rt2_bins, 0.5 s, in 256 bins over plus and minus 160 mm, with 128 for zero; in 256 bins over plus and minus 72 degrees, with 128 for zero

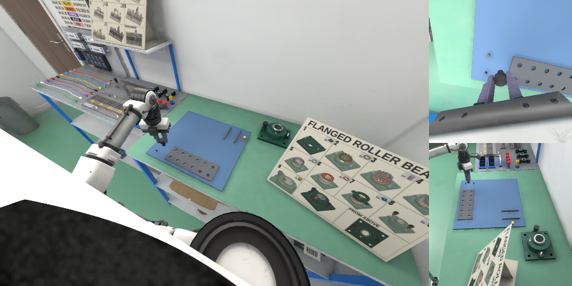R 532 450 934, 0 0 -100, 41 -91 0, 26. Base. Head 26 50. Camera 239 34 1442, 58 28 -77, 44 -90 0

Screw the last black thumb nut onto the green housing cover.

0 180 49 132 128 129 161 214 128 128 128 128 128
